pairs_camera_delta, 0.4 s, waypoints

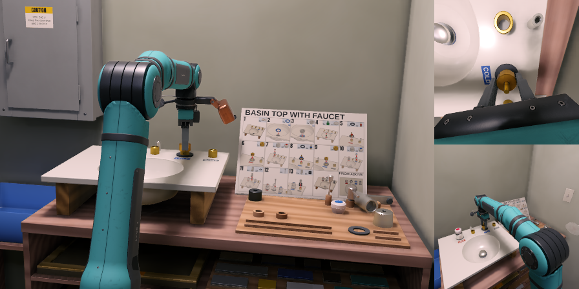R -105 2 1650, -3 98 21, -7 -21 97, 39. Base. Camera 1328, 3 -98 -21

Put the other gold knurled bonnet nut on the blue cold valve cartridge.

position x=-1 y=+0 z=+1 rotation rx=-2.3 ry=+56.8 rz=+12.4 grip=-6 | base forward=+0 left=+0 turn_left=+0.0
